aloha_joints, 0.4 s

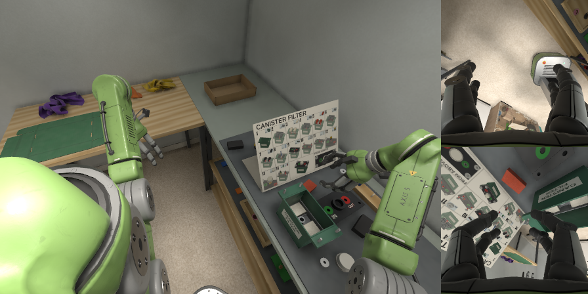R joints 3 6 67 46 156 136 -57, 601 -116 1012, 19 43 -88, -94 -17 -28, 54, tips 19 -35 147, 18 35 147, -18 35 147, -18 -35 147. L joints 46 -8 96 30 106 164 150, 383 506 1020, 0 0 -100, 0 -100 0, 126, tips 18 74 147, 18 -74 147, -18 -74 147, -18 74 147. Torso joints 711. Base. Camera 104 36 1556, 60 31 -74, 46 -89 0
[0.798, -0.145, 1.684, 0.521, 1.850, 2.857, 2.622, 1.00, 0.018, 0.074, 0.147, 0.018, -0.074, 0.147, -0.018, -0.074, 0.147, -0.018, 0.074, 0.147, 0.055, 0.105, 1.176, 0.805, 2.722, 2.380, -1.000, 0.43, 0.019, -0.035, 0.147, 0.018, 0.035, 0.147, -0.018, 0.035, 0.147, -0.018, -0.035, 0.147, 0.711, 0.000, 0.000, 0.000]

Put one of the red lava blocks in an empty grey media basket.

[0.800, -0.148, 1.689, 0.520, 1.850, 2.859, 2.620, 1.00, 0.018, 0.074, 0.147, 0.018, -0.074, 0.147, -0.018, -0.074, 0.147, -0.018, 0.074, 0.147, -0.127, 0.504, 0.920, 0.412, 2.457, 2.228, -1.350, 0.44, 0.019, -0.035, 0.147, 0.018, 0.036, 0.147, -0.018, 0.036, 0.147, -0.018, -0.036, 0.147, 0.710, 0.000, 0.000, 0.000]
